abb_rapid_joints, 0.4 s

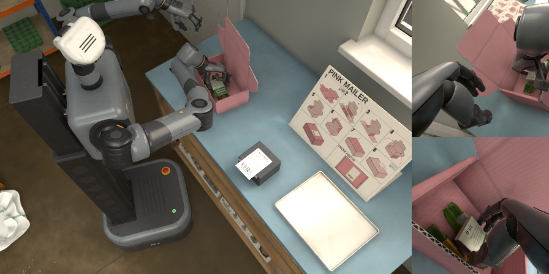R joints 80 -2 -91 79 43 -90 87, 484 200 43, 1 -31 -95, 98 17 -4, 51, tips 16 11 124, 27 81 125, 6 77 123, -14 43 57. L joints -42 65 47 142 81 -55 -4, 422 384 223, 25 0 -97, -88 42 -22, 38, tips 17 -20 123, 26 -74 125, 6 -74 124, -13 -40 67. Torso joints 566. Base. Camera 279 -788 1288, 6 51 -86, 97 -24 -7
T_ROB_R: MoveAbsJ [80.0,-1.7,-90.8,78.8,42.6,-89.9,87.1], vmax, fine, tool0;
T_ROB_R: g_MoveTo 51.4;
T_ROB_R: Set_thumb [16.0,11.1,123.6];
T_ROB_R: Set_index [26.7,80.9,124.6];
T_ROB_R: Set_middle [5.6,77.0,122.7];
T_ROB_R: Set_ring [-13.5,42.6,56.6];
T_ROB_L: MoveAbsJ [-42.3,64.6,46.7,141.8,81.1,-54.7,-4.1], vmax, fine, tool0;
T_ROB_L: g_MoveTo 37.6;
T_ROB_L: Set_thumb [16.7,-19.7,123.3];
T_ROB_L: Set_index [26.0,-73.9,124.8];
T_ROB_L: Set_middle [5.6,-73.7,124.2];
T_ROB_L: Set_ring [-13.1,-40.3,66.6];
Set_torso [566.1];
Set_base [0.0,0.0,0.0];

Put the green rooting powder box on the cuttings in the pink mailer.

T_ROB_R: MoveAbsJ [79.7,-1.5,-90.9,78.8,42.9,-89.6,86.9], vmax, fine, tool0;
T_ROB_R: g_MoveTo 66.7;
T_ROB_R: Set_thumb [16.0,4.5,123.6];
T_ROB_R: Set_index [27.7,86.8,124.6];
T_ROB_R: Set_middle [5.6,90.1,124.7];
T_ROB_R: Set_ring [-13.5,40.6,62.6];
T_ROB_L: g_MoveTo 37.9;
T_ROB_L: Set_thumb [16.3,-19.8,123.2];
T_ROB_L: Set_index [26.0,-73.8,125.3];
T_ROB_L: Set_middle [5.6,-74.3,124.4];
T_ROB_L: Set_ring [-13.1,-40.3,66.7];
